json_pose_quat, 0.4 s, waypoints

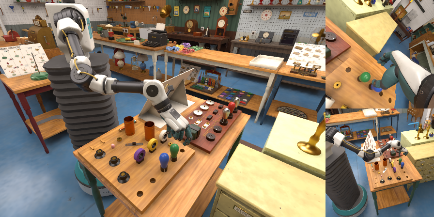R 441 -674 144, 0 -1 -100, 73 -68 1, 56, tips 15 11 124, 23 82 125, 6 82 125, -10 40 66, -21 39 59. Base. Camera 269 -1169 597, 18 84 -51, 98 -20 1
{"arm": {"position": [0.441, -0.674, 0.144], "rotation": [0.005, 0.917, 0.399, -0.002], "gripper": 0.056, "thumb": [0.015, 0.011, 0.124], "index": [0.023, 0.082, 0.125], "middle": [0.006, 0.082, 0.125], "ring": [-0.010, 0.040, 0.066], "little": [-0.021, 0.039, 0.059]}, "base": [0.000, 0.000, 0.000]}

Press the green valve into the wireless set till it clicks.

{"arm": {"position": [0.444, -0.673, 0.143], "rotation": [0.005, 0.917, 0.399, -0.005], "thumb": [0.015, 0.010, 0.124], "ring": [-0.010, 0.041, 0.066], "little": [-0.022, 0.039, 0.059]}, "base": [0.001, 0.000, 0.001]}
